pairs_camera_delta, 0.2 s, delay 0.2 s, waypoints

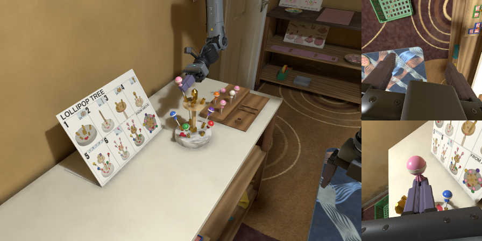R 10 -131 1198, -55 75 -38, -69 -13 72, 3. L 373 163 655, -1 82 57, -68 -42 60, 94. Base. Camera 814, 1 -82 -57

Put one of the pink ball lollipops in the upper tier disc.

R: position x=+3 y=+8 z=+4 rotation rx=+0.6 ry=+0.0 rz=-0.3 grip=-3 | L: position x=+0 y=+0 z=+0 | base forward=+0 left=+0 turn_left=+0.1
